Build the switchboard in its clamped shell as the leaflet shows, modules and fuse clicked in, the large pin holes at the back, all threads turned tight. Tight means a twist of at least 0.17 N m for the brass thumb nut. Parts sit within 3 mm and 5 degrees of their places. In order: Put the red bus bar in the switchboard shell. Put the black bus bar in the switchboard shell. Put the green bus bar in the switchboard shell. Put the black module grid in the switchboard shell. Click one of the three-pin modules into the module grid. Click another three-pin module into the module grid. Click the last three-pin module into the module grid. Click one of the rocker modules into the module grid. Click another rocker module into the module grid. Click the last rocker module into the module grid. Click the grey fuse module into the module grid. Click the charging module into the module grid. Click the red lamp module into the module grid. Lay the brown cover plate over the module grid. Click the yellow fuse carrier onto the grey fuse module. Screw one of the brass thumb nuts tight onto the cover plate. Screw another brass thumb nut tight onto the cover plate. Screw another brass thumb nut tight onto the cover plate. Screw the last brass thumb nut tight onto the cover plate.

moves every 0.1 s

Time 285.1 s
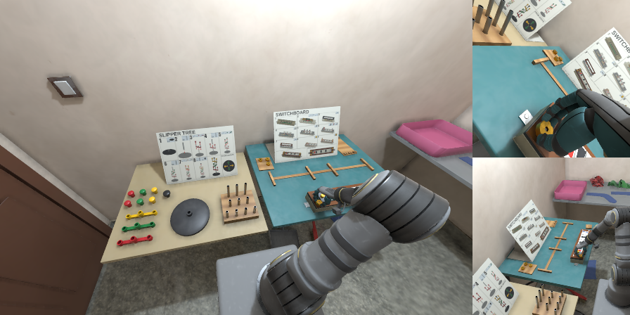C544 R591662339500600499470501595017t511525604i520552604m506554605e560561278 E490544

Rt506526490i498491497m499486494
Rt507527489i498490496m499484493
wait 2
Rt504514496i499495499m499492497
Rt499500500i500500501m499500500
Rt500499500i500501500m500501500
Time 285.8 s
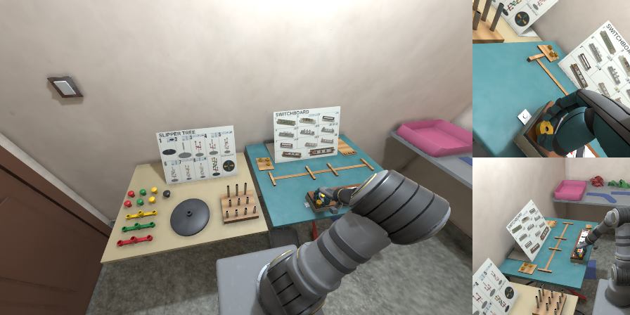C544 R591662339500600499476501597018t510524604i520553605m506555606e559560278 E490544

Rt500499500i500501500m500501500
Rt501498500i500502500m500502500
Rt500498500i500502500m500502500
Rt500496499i499503499m500503499
